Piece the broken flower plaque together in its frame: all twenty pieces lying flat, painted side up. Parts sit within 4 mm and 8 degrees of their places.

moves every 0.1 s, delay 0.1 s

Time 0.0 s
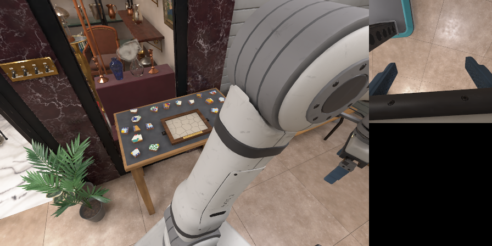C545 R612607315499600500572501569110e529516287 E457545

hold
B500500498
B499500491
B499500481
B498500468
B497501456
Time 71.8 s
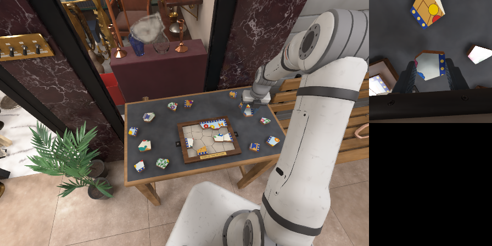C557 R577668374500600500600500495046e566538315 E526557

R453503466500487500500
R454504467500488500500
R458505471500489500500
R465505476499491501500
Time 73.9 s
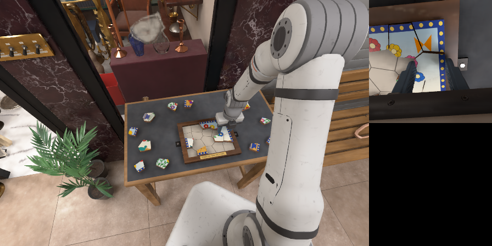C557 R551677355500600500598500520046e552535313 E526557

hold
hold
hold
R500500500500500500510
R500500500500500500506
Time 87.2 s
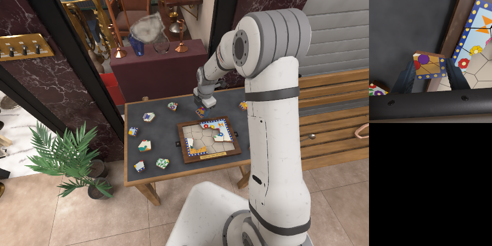C557 R529668372500600500564500423048e541536313 E526557

R532500455500464499500
R532500455499464499500
R532502455499463499500
R532504456500464499500
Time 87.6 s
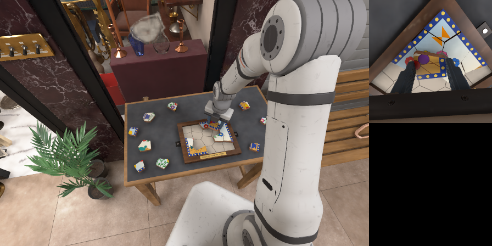C557 R543668353500600500594500466048e548529305 E526557

R528506460500468499500
R524506467499473500500
R516504479499482500500
R508503488500490499500
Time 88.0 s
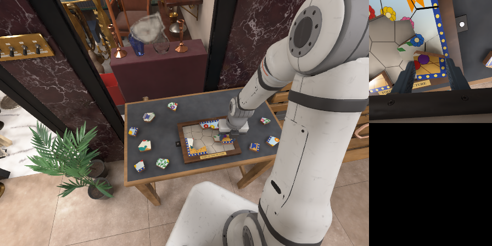C557 R554671338499600500600501509048e554526302 E526557

R502502495500496499500
hold
hold
hold
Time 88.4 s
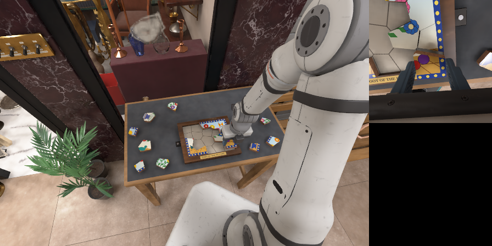C557 R555672336500600500599500515048e554526302 E526557

hold
R501501500
R501503500
R500505500
R500505500
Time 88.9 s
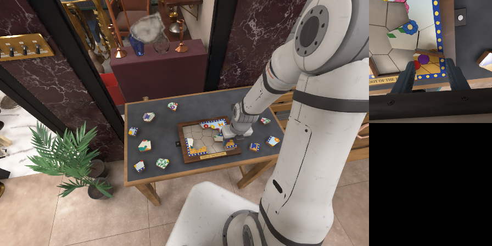C557 R555672336500600500599500515048e554527303 E526557

R500505500
R500505500
R500506500
R500506500
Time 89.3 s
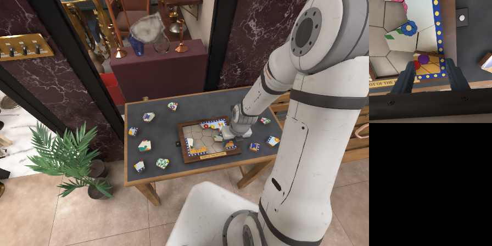C557 R555675336500600500599500515048e554528305 E526557

R500505500
R500503500
hold
hold
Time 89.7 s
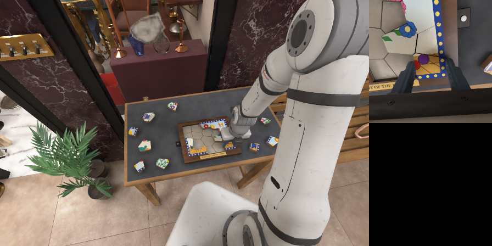C557 R555677336500600500599500515048e554529307 E526557

R500500500500499500510
R500500500500499500506
R500500500500500500500
R500496500
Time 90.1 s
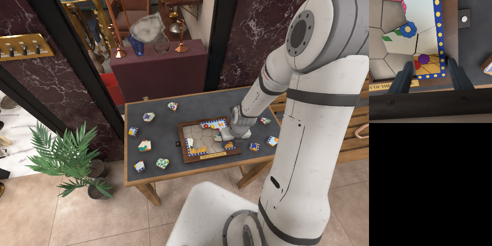C557 R555677336500600500599500515058e554530307 E526557

R500488500500500500495
R503484499500502500500
R507485499500504500500
R518490500500509500500
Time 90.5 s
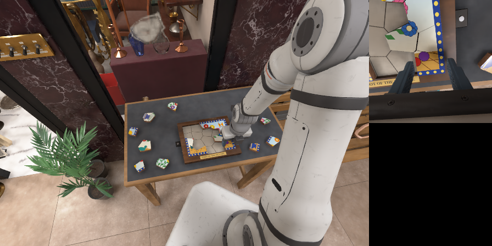C557 R556672336500600500599500513052e555526302 E526557

R531494501500515500500
R542500501500520500500
R547506501500523500500
R546510501500522500500
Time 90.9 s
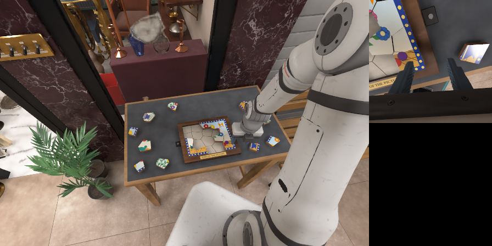C557 R570671337500600500600500490052e565527301 E526557

R541511501500520500500
R530509500500515499500
R518507500500508499500
R507505500500503499500
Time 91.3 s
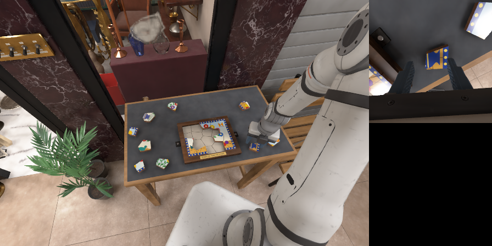C557 R585675337500600500594500465052e573530304 E526557

R502502500
hold
R500499500500500500500
hold
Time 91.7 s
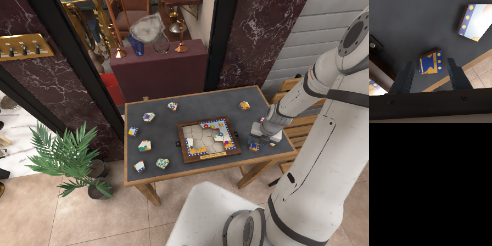C557 R586676337500600500593500464052e574530304 E526557

hold
R500503500
R500507501
R500510501
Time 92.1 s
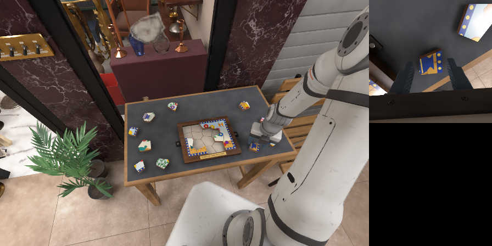C557 R586677337500600500593500464052e574531305 E526557

R500510501
R500507500
R500504500500500500483
hold
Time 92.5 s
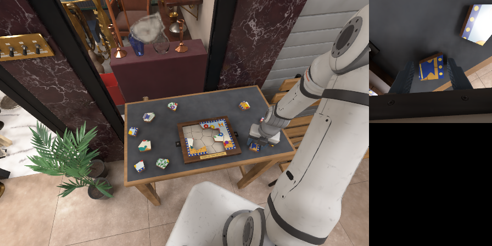C557 R586680337500600500593500464051e575534308 E526557

hold
hold
hold
R500493500
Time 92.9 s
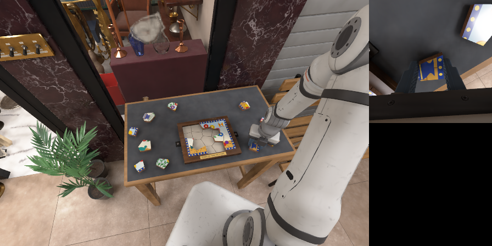C557 R586680337500600500593500464039e575534308 E526557

R500481500500500500495
R497475499500501500500
R493475499500504500500
R481481498500511500500
